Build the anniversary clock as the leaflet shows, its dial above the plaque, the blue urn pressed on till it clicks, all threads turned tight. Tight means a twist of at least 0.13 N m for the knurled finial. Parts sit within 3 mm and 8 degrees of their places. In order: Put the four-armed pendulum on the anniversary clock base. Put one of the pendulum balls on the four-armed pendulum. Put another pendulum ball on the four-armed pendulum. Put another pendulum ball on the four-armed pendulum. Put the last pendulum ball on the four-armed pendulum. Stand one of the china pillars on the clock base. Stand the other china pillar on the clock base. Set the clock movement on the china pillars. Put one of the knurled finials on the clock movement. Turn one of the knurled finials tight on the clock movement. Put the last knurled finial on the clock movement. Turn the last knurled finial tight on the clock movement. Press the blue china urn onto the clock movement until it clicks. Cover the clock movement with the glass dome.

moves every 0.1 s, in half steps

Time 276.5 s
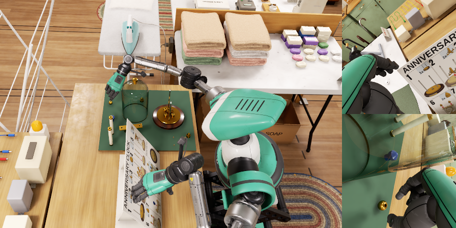C547 R447818569462592509478500403016t515525625i515569626m506544574r490540566l478539559e548778570 L506750390500600499600500504096t515512623i521394624m504394625r487393622l472396602e556760336

R489550495
R494544502
R497534502
R501520504
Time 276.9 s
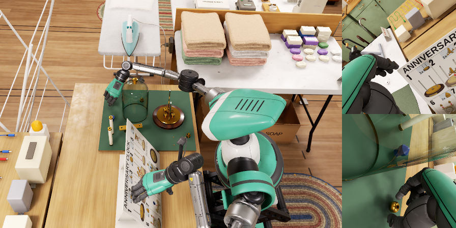C547 R445828568462592509478500403016t515525625i515569626m506544574r490540566l478539559e546781568 L506750390500600499600500504096t515512623i521394624m504394625r487393622l472396602e556760336

R501510502
hold
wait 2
R501502504
R501498504t501504500i500498500
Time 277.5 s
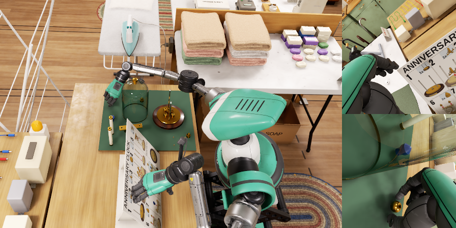C547 R445828568462592509478500403016t515525625i515569625m506544574r490540566l478539559e545782567 L506750390500600499600500504096t515512623i521394624m504394625r487393622l472396602e556760336

R499500503t500506500i500495500
Rt500506500i500495500
R501502502t500505500i500495500
Rt500505500i500495500
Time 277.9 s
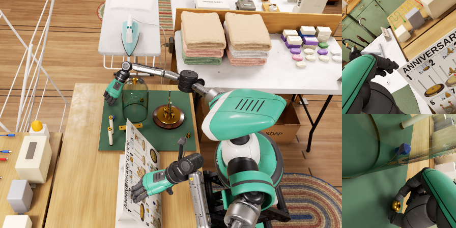C547 R445828569462592509478500403008t515531625i515564626m506544574r490540566l478539559e545781567 L506750390500600499600500504096t515512623i521394624m504394625r487393622l472396602e556760336

Rt500501500i500498500
Rt500505498i500495498m500500499r500500499
Rt500507497i501492497m500500497r500500497l501500497
hold
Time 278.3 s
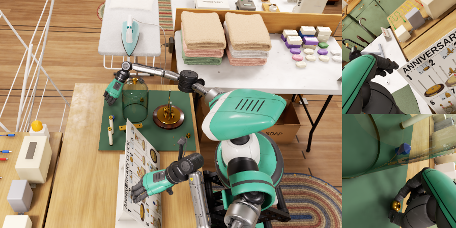C547 R445828569462592509478500403007t515532624i515563625m506544573r490540565l478539559e545781567 L506750390500600499600500504096t515512623i521394624m504394625r487393622l472396602e556760336

Rt500508498i501492498m500500497r500500497
Rm500500497r500500497l501501498
Rm500500497l501501498
Rm500500497r500500497l500500498
R501488502m500500497r500500497l500500498
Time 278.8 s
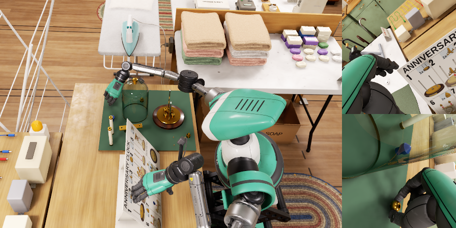C547 R445828569462592509478500403006t515532624i515562625m506544568r490540561l479540555e545781567 L506750390500600499600500504096t515512623i521394624m504394625r487393622l472396602e556760336

R501464502
R501442502m500500497r500501498l500501498e501472504
R501430502
R506424505
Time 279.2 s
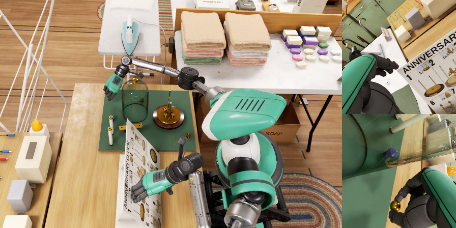C547 R445817569462592509478500403006t515532624i515562625m507544565r490540558l478540553e545777568 L506750390500600499600500504096t515512623i521394624m504394625r487393622l472396602e557760336

R513426513500498500500r500501499
R528424527500496500500
R548424542500492500500
R564426548498488501500
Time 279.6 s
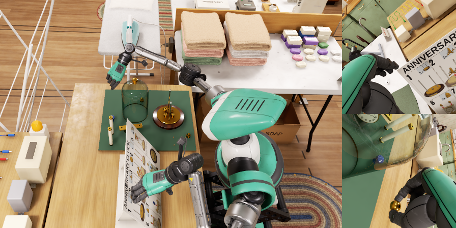C547 R451800574461592508481501402006t515532624i515562625m507544565r490541558l478541552e548771570 L506750390500600499600500504096t515512623i521394624m504394625r487393622l472396602e557760336

R575430546498488501500
R583436540500486500500
R590440536500484500500
R592444529499484498500
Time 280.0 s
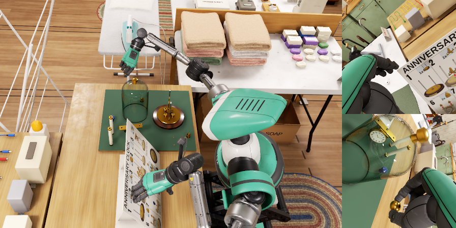C547 R468785582460591504491500400006t515532624i515562625m507544565r490541558l478541552e557768576 L506750390500600499600500504096t515512623i521394624m504394625r487393622l472396602e557760336

R598448523499484498500
R602454515498482501500
R607464507498482501500
R610474498500480500500
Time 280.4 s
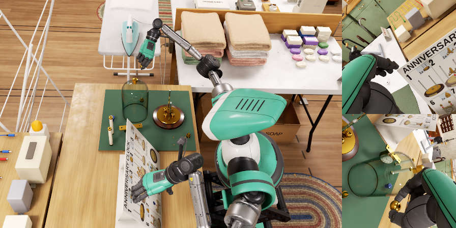C547 R489775586459591499503500400006t515532624i515562625m507544565r490541558l478541552e572766581 L506750390500600499600500504096t515512623i521394624m504394625r487393622l472396602e557760336

R611484489499480498500
R609500479497482499500e602494508
R606516467497482499500e604500499
R597534458497480499500
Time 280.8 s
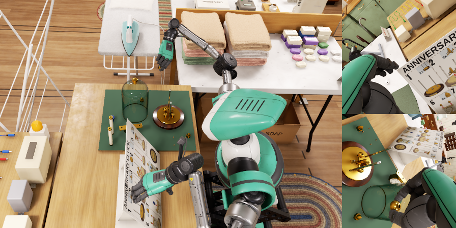C547 R512774581459591494517501401006t515532624i515562625m507544565r490541558l478541552e594764582 L506750390500600499600500504096t515512623i521394624m504394625r487393622l472396602e556760336

R587550450497482499500
R574566445497484499500
R560578442498484501500
R545586442498484501500
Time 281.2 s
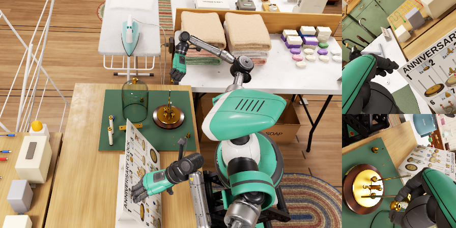C547 R528786569460591489529501404006t515532624i515562625m507544565r490541558l478541552e614764578 L506750390500600499600500504096t515512623i521394624m504394625r487393622l472396602e556760336

R532594444497486499500
R517596447497488499500
R504592453499490498500
R492578464500494500500
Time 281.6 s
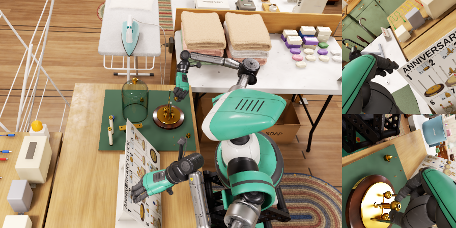C547 R532806557461591485537500407006t515532624i515562625m507544565r490541558l478541552e620765575 L506750390500600499600500504096t515512623i521394624m504394625r487393622l472396602e556760336

R483560478
R483538490
hold
R499504503
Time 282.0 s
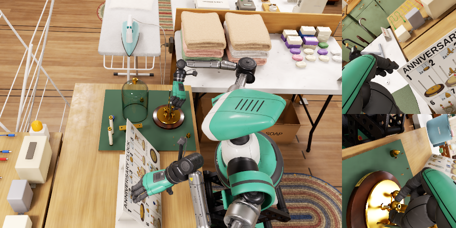C547 R529815553461591484538500408006t515532624i515562625m507544565r490541558l478541552e617765577 L506750390500600499600500504096t515512623i521394624m504394625r487393622l472396602e556760336

hold
hold
R501504502
R499506503
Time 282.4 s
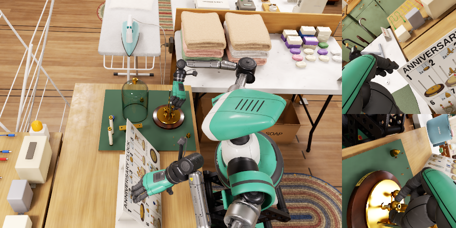C547 R529815554461591484538500408006t515532624i515562625m507544565r490541558l478541552e617765577 L506750390500600499600500504096t515512623i521394624m504394625r487393622l472396602e556760336

R499506503500498500500
R501508502
R501510502
R501512502
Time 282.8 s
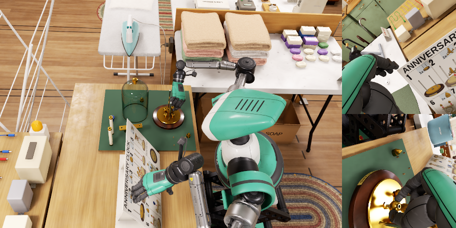C547 R529816554461591484539500408006t515532624i515562625m507544565r490541558l478541552e617765577 L506750390500600499600500504096t515512623i521394624m504394625r487393622l472396602e556760336

R501510502
R503510501
hold
hold
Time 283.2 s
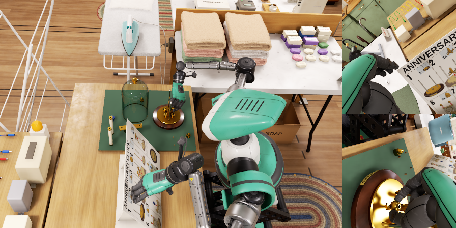C547 R529818554461591484539500408006t515532624i515562625m507544565r490541558l478541552e617765577 L506750390500600499600500504096t515512623i521394624m504394625r487393622l472396602e556760336

hold
R501504502
R501508502t500506499i501494499r500501500
R501510502t500502500i500498500
R501510502t500499500i500501500r500499500
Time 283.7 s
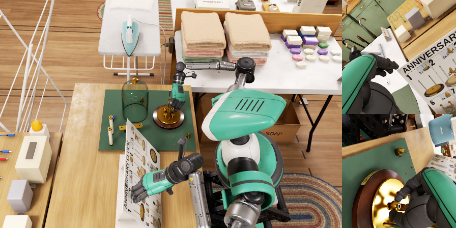C547 R529819554461591484539500408007t515532625i515563626m507544564r490542558l478541552e617765577 L506750390500600499600500504096t515512623i521394624m504394625r487393622l472396602e556760336

Rt500499500r500499500
Rt500498499i500502499
R502502503
Rt500499500i500501500
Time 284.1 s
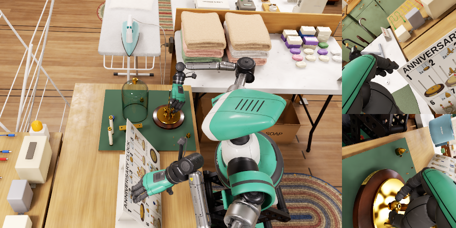C547 R529819554461591484539500408010t515530624i515565625m507544564r490541558l478541552e617765577 L506750390500600499600500504096t515512623i521394624m504394625r487393622l472396602e556760336

R502500503t500498500m500500502r500500502l500500502
R511482509m500499505r500498503l500500503
R522462519m500500504r500499505l500499503e520504491
R530448526m500500502r500500504l501498503e527506489
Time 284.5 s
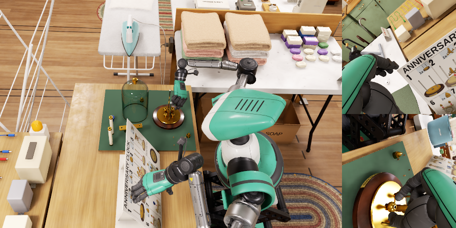C547 R532813556461591484539500408011t515528624i515566625m507543568r490540562l478540555e619765576 L506750390500600499600500504096t515512623i521394624m504394625r487393622l472396602e556760336

R531440527t500497500i500503500m500499504r500501503l501498503
R527434518499504498500t500496500i500504500r500501503
R517430503499510496500r500500502l500500502
R496422481501516494500m500500502r500500502
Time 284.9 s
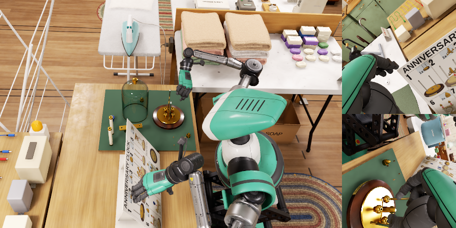C547 R536798559462591486534500406016t515525624i515569625m507542572r491540565l479538558e623765574 L506750390500600499600500504096t515512623i521394624m504394625r487393622l472396602e557760336

R477416463502522492500m500501502
R458420449503526491500l500500501
R443428442502530489500
R431440438499534488500
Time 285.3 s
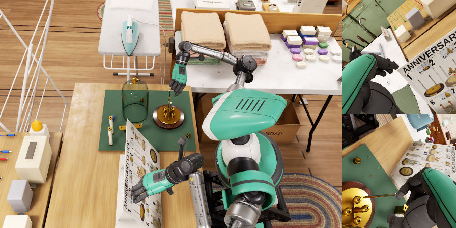C547 R528783549466594495517501402017t515524624i515570626m507543574r491540566l479539559e615762578 L506750390500600499600500504096t515512623i521394624m504394625r487393622l472396602e557760336

R422452439499538488500
R413464441499540488500
R407474442498540487500
R402486446497540488500
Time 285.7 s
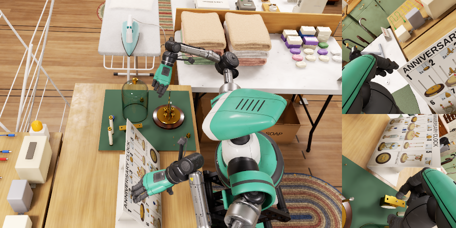C547 R508773534478597504485500401017t515524624i515570626m507543574r491540566l479539559e593762582 L506750390500600499600500504096t515512623i521394624m504394625r487393622l472396602e556760336

R399496448497542488500
R397504452495542489500
R396512457495540489500
R395520463495540489500e397516466
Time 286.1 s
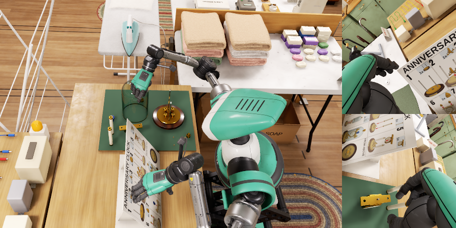C547 R486774524489599505456500410017t515524624i515570626m507543574r491540566l479539559e566768579 L506750390500600499600500504096t515512623i521394624m504394625r487393622l472396602e556760336

R394528468493538490500
R395534475494536492500
R397542481495532493500
R403552489497528495500
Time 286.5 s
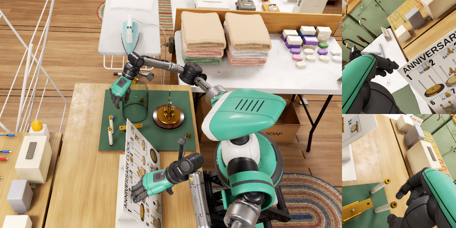C547 R464781518498600502435500424017t515524624i515570626m507543574r491540566l479539559e548771570 L506750390500600499600500504096t515512623i521394624m504394625r487393622l472396602e556760336

R413556497495524496500
R441556502496516498500
R467548505500510500500
R487530506
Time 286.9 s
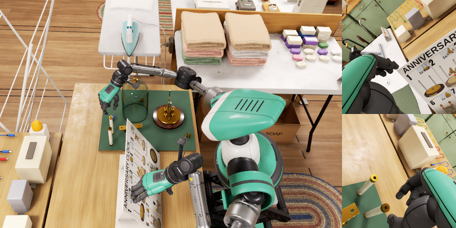C547 R453790518501600500427501431017t515524624i515570626m507543574r491540566l479539559e541774565 L506750390500600499600500504096t515512623i521394624m504394625r487393622l472396602e556760336

hold
R501504502
hold
hold
hold
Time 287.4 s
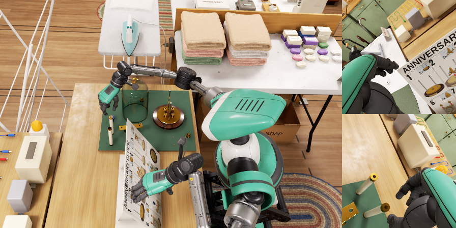C547 R452791518500600500427500432017t515524624i515570626m507543574r491540566l479539559e541774565 L506750390500600499600500504096t515512623i521394624m504394625r487393622l472396602e556760336

Re504492502 L502498503
R501504502 L504494502
Re506488501 L504488502e503490501
Re507486500 L504484502e504484502
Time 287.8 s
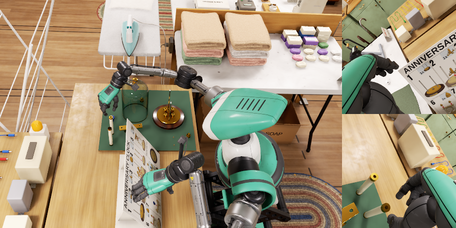C547 R452792518500600500427500432017t515524624i515570626m507543574r491540566l479539559e541773565 L506748390500600499600500504096t515512623i521394624m504394625r487393622l472396602e556759336

Re509480499 L504478502e507478503
R502506503e509480496 L505476504e507476503
Re511476498 L502472503e507472503
Re511472498 L502468503e506470505
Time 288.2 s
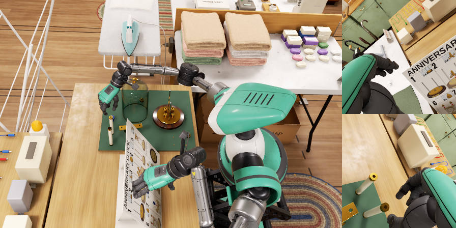C547 R452792518500600500427500432017t515524624i515570626m507543574r491540566l479539559e543768565 L507742390500600499600500504096t515512623i521394624m504394625r487393622l472396602e558754337

Re511472495 L502464503e505468507
R501502502e513466494 L502460503499500503500e508462504
Re513466494 L503462501e509462503
Re511468495 L502462503e506462505
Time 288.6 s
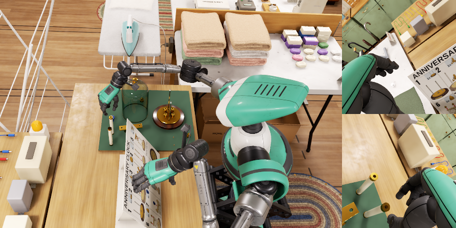C547 R452792518500600500427500432017t515524624i515570626m507543574r491540566l479539559e546761563 L507732390499600499600501504096t515512623i521394624m504394625r487393622l472396602e559746338

Re510470493 L500458503e501462509
R501504502e509470491 L500460503e501462509
Re509468491 L501460502e505462507
R504502502e509470491 L504462502500500500500e505462507
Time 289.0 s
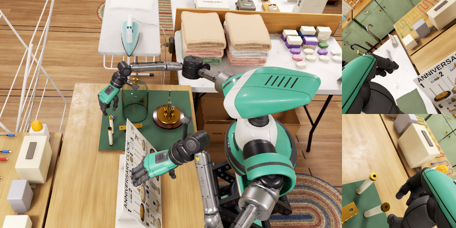C547 R452792518500600500427500432017t515524624i515570626m507543574r491540566l479539559e548754562 L506724390499600499600501504096t515512623i521394624m504394625r487393622l472396602e559738340

Re509470491 L502462503e506462505
Re506468491 L500464503e508462504
R502502503e506470491 L500470503e510466503
Re506474491 L501474502e507470503
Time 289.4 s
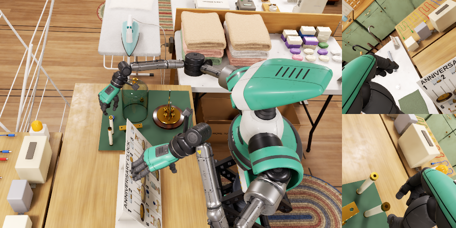C547 R452792518500600500427500432017t515524624i515570626m507543574r491540566l479539559e549748560 L506716390499600499600501504096t515512623i521394624m504394625r487393622l472396602e561730341

R501500502e504478492 L502478503e504474502
Re502484496 L502482503e502480503
Re502488496 L501486502e500484503
L500490503499500498500e498488504
